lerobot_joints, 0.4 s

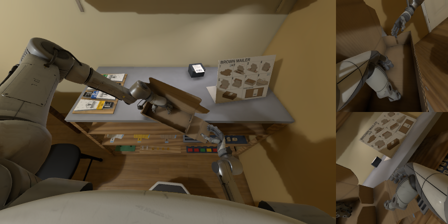R joints -20 12 -16 109 25 -9 74, 502 -203 827, 59 79 -15, 78 -61 -15, 64, tips 12 11 134, 25 91 135, 6 91 135, -11 91 131. L joints 82 46 -124 92 -4 8 72, 599 92 865, 12 1 -99, -10 99 0, 79, tips 11 -3 134, 25 -98 136, 6 -99 136, -11 -99 131. Torso joints 801. Base. Head 5 53. Camera 127 7 1492, 60 5 -80, 9 -100 0
{"right_j1.pos": -20.3, "right_j2.pos": 12.2, "right_j3.pos": -15.8, "right_j4.pos": 109.3, "right_j5.pos": 24.8, "right_j6.pos": -9.3, "right_j7.pos": 73.7, "right_grip.pos": 62, "right_thumb_x.pos": 12.0, "right_thumb_y.pos": 10.5, "right_thumb_z.pos": 134.0, "right_index_x.pos": 24.9, "right_index_y.pos": 91.0, "right_index_z.pos": 135.3, "right_middle_x.pos": 6.4, "right_middle_y.pos": 91.3, "right_middle_z.pos": 135.1, "right_ring_x.pos": -11.2, "right_ring_y.pos": 91.0, "right_ring_z.pos": 130.9, "left_j1.pos": 82.4, "left_j2.pos": 46.1, "left_j3.pos": -123.9, "left_j4.pos": 92.4, "left_j5.pos": -4.1, "left_j6.pos": 7.9, "left_j7.pos": 71.9, "left_grip.pos": 77, "left_thumb_x.pos": 10.7, "left_thumb_y.pos": -2.9, "left_thumb_z.pos": 134.3, "left_index_x.pos": 25.2, "left_index_y.pos": -98.0, "left_index_z.pos": 135.6, "left_middle_x.pos": 6.4, "left_middle_y.pos": -99.0, "left_middle_z.pos": 135.8, "left_ring_x.pos": -11.5, "left_ring_y.pos": -99.2, "left_ring_z.pos": 131.4, "t1.pos": 801.1, "forward.pos": 0.0, "left.pos": 0.0, "turn_left.pos": 0.0, "pan.pos": 5.1, "tilt.pos": 52.7}

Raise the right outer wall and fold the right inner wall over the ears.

{"right_j1.pos": -19.2, "right_j2.pos": 12.7, "right_j3.pos": -16.7, "right_j4.pos": 105.2, "right_j5.pos": 26.1, "right_j6.pos": -6.3, "right_j7.pos": 72.8, "right_grip.pos": 62, "right_thumb_x.pos": 12.4, "right_thumb_y.pos": 11.0, "right_thumb_z.pos": 134.0, "right_index_x.pos": 24.9, "right_index_y.pos": 90.2, "right_index_z.pos": 135.1, "right_middle_x.pos": 6.4, "right_middle_y.pos": 91.2, "right_middle_z.pos": 135.1, "right_ring_x.pos": -11.9, "right_ring_y.pos": 92.8, "right_ring_z.pos": 131.8, "left_j1.pos": 82.4, "left_j2.pos": 46.0, "left_j3.pos": -123.9, "left_j4.pos": 92.4, "left_j5.pos": -4.1, "left_j6.pos": 7.9, "left_j7.pos": 72.0, "left_grip.pos": 77, "left_thumb_x.pos": 11.2, "left_thumb_y.pos": -2.8, "left_thumb_z.pos": 134.4, "left_index_x.pos": 25.2, "left_index_y.pos": -97.7, "left_index_z.pos": 135.5, "left_middle_x.pos": 6.4, "left_middle_y.pos": -99.2, "left_middle_z.pos": 135.8, "left_ring_x.pos": -11.6, "left_ring_y.pos": -99.8, "left_ring_z.pos": 131.4, "t1.pos": 801.0, "forward.pos": 0.0, "left.pos": 0.0, "turn_left.pos": 0.0, "pan.pos": 5.2, "tilt.pos": 52.7}
